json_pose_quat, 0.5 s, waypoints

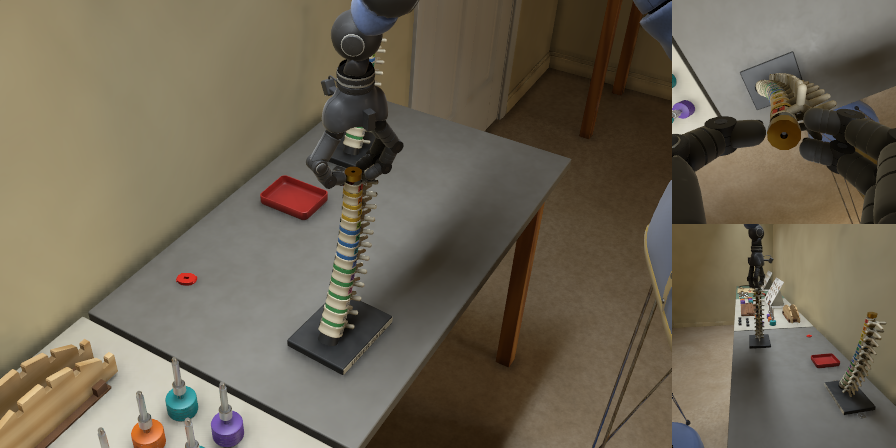R 691 -75 348, 1 0 -100, -80 -60 0, 31, tips 0 -28 158, 15 26 160, -15 26 160. Base. Camera 597 1093 1183, 8 -78 -62, -99 -11 0
{"arm": {"position": [0.691, -0.075, 0.348], "rotation": [0.000, 0.896, -0.445, 0.004], "gripper": 0.031, "thumb": [0.000, -0.028, 0.158], "index": [0.015, 0.026, 0.160], "middle": [-0.015, 0.026, 0.160]}, "base": [0.000, 0.000, 0.000]}

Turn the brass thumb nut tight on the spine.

{"arm": {"position": [0.691, -0.074, 0.348], "rotation": [0.002, 1.000, -0.011, 0.004], "gripper": 0.020, "thumb": [0.000, -0.020, 0.156], "index": [0.015, 0.021, 0.159], "middle": [-0.015, 0.021, 0.158]}}
